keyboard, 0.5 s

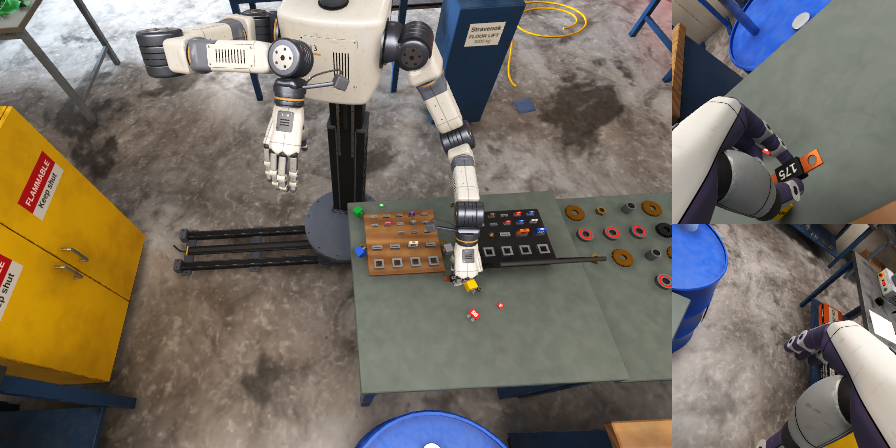R -111 639 524, 0 100 0, -22 0 -98, 96, tips 15 -12 123, 21 106 124, 4 106 125, -13 107 122, -28 104 102. L 319 1058 420, 1 100 -2, -3 2 100, 6, tips 15 -32 124, 15 -61 125, 7 -45 63, -10 -42 56, -22 -41 51. Base. Camera 2019, -3 86 50, 100 4 0

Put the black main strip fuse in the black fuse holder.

L> d41 r20 w106 k1 q1 l1 x6
